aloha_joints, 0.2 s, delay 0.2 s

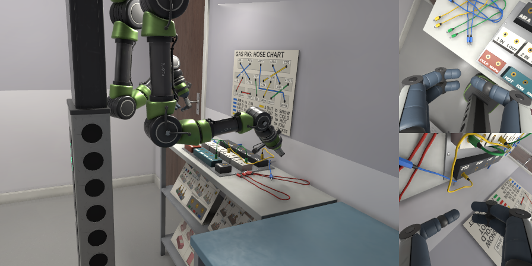R joints 3 -6 105 8 -55 -86, 580 -129 987, 57 70 -43, -39 69 61, 19, tips 0 -19 130, 12 18 131, -12 17 130. L joints 26 -14 141 27 -110 100, 358 339 1060, 11 33 -94, 48 -84 -24, 16, tips 0 17 129, 12 -16 131, -12 -16 130. Torso joints 744. Base. Camera -215 -1118 1334, 41 88 -24, 91 -42 3
[0.446, -0.249, 2.458, 0.476, -1.912, 1.754, 0.13, 0.000, 0.017, 0.129, 0.012, -0.016, 0.131, -0.012, -0.016, 0.130, 0.044, -0.102, 1.829, 0.146, -0.969, -1.504, 0.15, 0.000, -0.019, 0.130, 0.012, 0.018, 0.131, -0.012, 0.017, 0.130, 0.744, 0.000, 0.000, 0.000]

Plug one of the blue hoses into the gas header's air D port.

[0.446, -0.249, 2.458, 0.476, -1.912, 1.754, 0.13, 0.000, 0.017, 0.129, 0.012, -0.017, 0.130, -0.012, -0.016, 0.131, 0.038, -0.044, 1.621, -0.014, -0.832, -1.835, 0.15, 0.000, -0.018, 0.130, 0.012, 0.018, 0.131, -0.012, 0.017, 0.131, 0.744, 0.000, 0.000, 0.000]
